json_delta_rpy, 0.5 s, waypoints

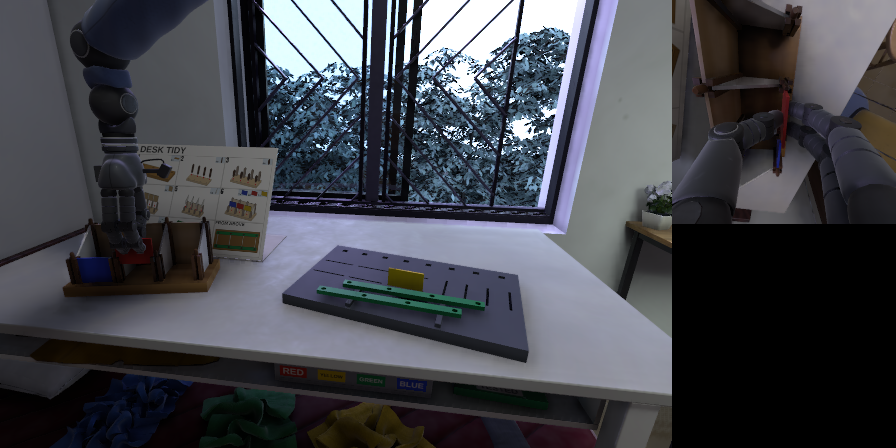R 625 -11 108, -7 -3 -100, -88 -47 7, 0, tips 0 -11 177, 15 12 178, -15 11 178. Base. Camera 147 -626 367, 89 34 -31, 36 -93 1

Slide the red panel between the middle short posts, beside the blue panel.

{"arm": {"position": {"x": -0.3, "y": 0.1, "z": -36.7}, "rotation": {"roll": -0.1, "pitch": -0.4, "yaw": -0.5}, "thumb": {"thumb_x": 0.0, "thumb_y": 5.7, "thumb_z": -1.9}, "index": {"index_x": 0.0, "index_y": -3.5, "index_z": -1.4}, "middle": {"middle_x": 0.0, "middle_y": -4.9, "middle_z": -1.9}}}
